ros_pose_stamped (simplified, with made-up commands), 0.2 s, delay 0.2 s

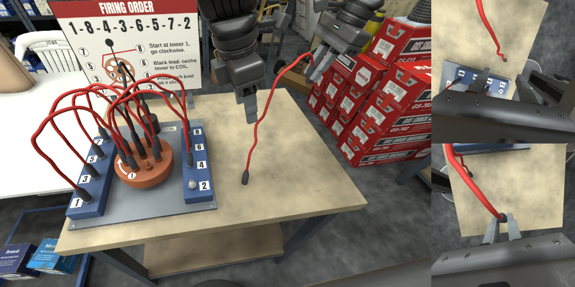R 549 -346 266, 5 28 -96, 99 9 8, 18. L 438 -133 268, 1 -24 -97, -100 -6 0, 56. Base. Head -10 48. Camera 129 -13 513, 66 -12 -74, -18 -98 0
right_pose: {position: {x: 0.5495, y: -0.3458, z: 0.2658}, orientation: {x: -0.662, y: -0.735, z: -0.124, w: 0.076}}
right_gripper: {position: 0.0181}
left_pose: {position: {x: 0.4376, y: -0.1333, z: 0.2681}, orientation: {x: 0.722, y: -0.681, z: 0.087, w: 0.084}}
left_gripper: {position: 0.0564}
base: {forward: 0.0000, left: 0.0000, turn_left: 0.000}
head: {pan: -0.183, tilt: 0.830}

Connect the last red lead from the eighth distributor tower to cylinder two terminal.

right_pose: {position: {x: 0.5372, y: -0.3760, z: 0.2363}, orientation: {x: -0.723, y: -0.641, z: -0.201, w: 0.159}}
right_gripper: {position: 0.0000}
left_pose: {position: {x: 0.4368, y: -0.1348, z: 0.1660}, orientation: {x: 0.722, y: -0.681, z: 0.088, w: 0.084}}
base: {forward: -0.0001, left: 0.0000, turn_left: 0.000}
